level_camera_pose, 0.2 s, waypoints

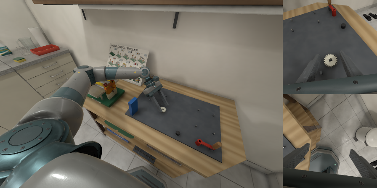R 559 361 9, 0 100 0, 29 0 -96, 128. L 146 501 389, 51 70 -50, -70 0 -71, 62. Base. Head 29 44. Camera 545, 0 70 72, 100 0 0
R640590252500600500529500404128 L537625347551570450430500429062 B500500500 E500500

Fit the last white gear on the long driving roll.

L537630347550571451430500429062
